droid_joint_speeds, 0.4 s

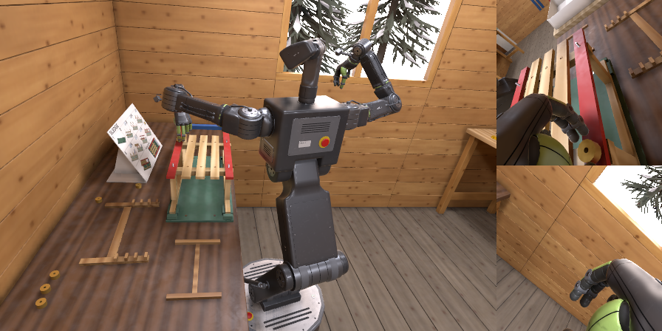R joints 84 77 -28 114 84 -115 38, 360 -403 479, 0 0 -100, 98 -18 0, 34, tips 15 22 125, 24 71 126, 6 72 126, -10 40 66, -22 39 60. L joints 100 49 -112 67 112 -116 -164, 439 401 221, -1 -1 -100, 100 -1 -1, 32, tips 15 -23 125, 24 -70 126, 7 -70 125, -10 -41 64, -22 -39 59. Torso joints 456. Base. Camera -917 617 831, 80 -35 -48, -36 -93 7

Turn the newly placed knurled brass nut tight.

[0.00, 0.00, 0.00, 0.00, 0.00, 0.00, 0.00, 0.64, 0.000, 0.000, 0.000, 0.000, 0.000, 0.000, 0.000, 0.000, 0.000, 0.000, 0.000, 0.000, 0.000, 0.000, 0.000, -0.03, 0.09, 0.01, -0.27, 0.42, 0.14, 0.69, 0.68, 0.000, -0.002, -0.002, 0.000, 0.000, 0.000, 0.000, 0.000, 0.000, 0.000, 0.000, 0.004, 0.000, 0.000, 0.000, 0.001, 0.000, 0.000, 0.000]
